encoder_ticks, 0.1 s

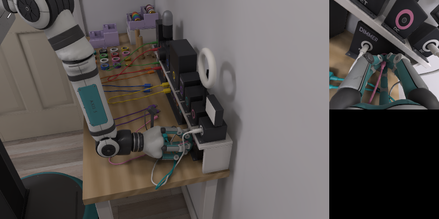R joints 36 87 84 -37 -71 113, 673 -264 55, 98 0 -21, -7 -95 -31, 11, tips 0 -12 147, 11 -4 146, 7 10 146, -9 12 146, -14 -5 147. Torso joints 820. Base. Camera 470 -896 682, 16 78 -60, 98 -22 -2
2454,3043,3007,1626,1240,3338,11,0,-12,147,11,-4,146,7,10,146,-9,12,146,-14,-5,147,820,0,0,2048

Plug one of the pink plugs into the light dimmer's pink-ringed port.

2448,3046,2994,1630,1248,3343,18,0,14,128,-23,8,117,-14,-19,117,11,-15,118,18,6,118,820,0,0,2048
